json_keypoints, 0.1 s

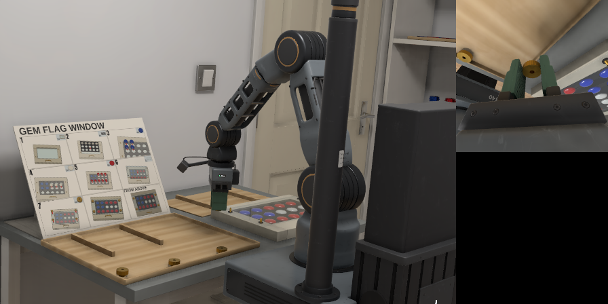R 432 -8 90, -1 1 -100, 80 -60 -1, 25. Base. Camera -876 1197 561, 72 -67 -18, -67 -74 7
{"arm": {"points": [433.0, -8.7, 209.7, 413.9, 5.4, 89.9, 450.0, -21.6, 89.5]}, "base": [0.0, 0.0, 0.000]}

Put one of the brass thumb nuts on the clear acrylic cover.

{"arm": {"points": [467.1, -59.8, 208.6, 448.2, -51.7, 88.7, 485.7, -67.2, 88.6]}, "base": [-0.1, 0.0, 0.000]}
